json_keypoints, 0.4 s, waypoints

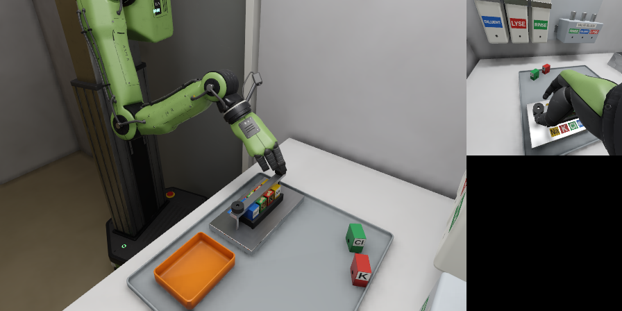R 572 -239 112, 35 31 -89, 67 -74 0, 23, tips 15 21 124, 15 74 125, 6 43 74, -10 40 66. Camera 712 -829 537, -33 76 -56, 92 39 0
{"arm": {"points": [530.5, -276.3, 217.8, 557.7, -222.9, 111.5, 586.4, -254.9, 111.5], "thumb": [15.4, 20.5, 124.4], "index": [15.5, 73.7, 125.0], "middle": [6.1, 43.4, 74.4], "ring": [-10.0, 40.3, 66.2]}}

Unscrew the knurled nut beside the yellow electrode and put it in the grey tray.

{"arm": {"points": [533.9, -273.0, 198.1, 565.1, -219.0, 93.8, 590.8, -247.5, 93.8], "thumb": [14.8, 22.7, 124.7], "index": [14.9, 70.9, 125.6], "middle": [6.2, 43.4, 74.6], "ring": [-10.0, 40.3, 65.8]}}
